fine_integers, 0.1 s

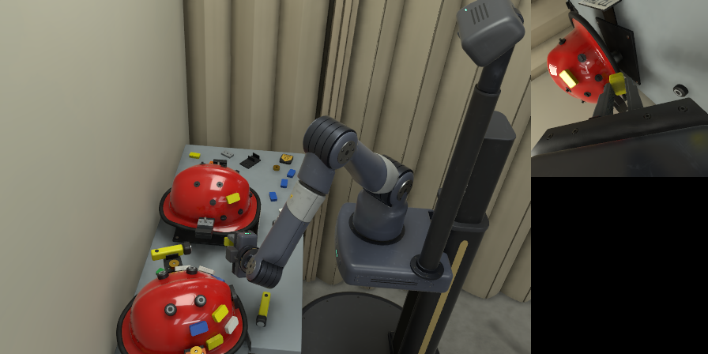R 473 147 105, 43 -80 -43, 0 47 -88, 21. Base. Camera 362 1166 1125, 2 -79 -61, -100 -7 5
47252,14740,10456,-3176,23529,-14095,2112,0,0,0

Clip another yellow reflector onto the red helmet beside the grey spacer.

47806,13553,11265,-4184,22267,-15576,0,18,-23,-3
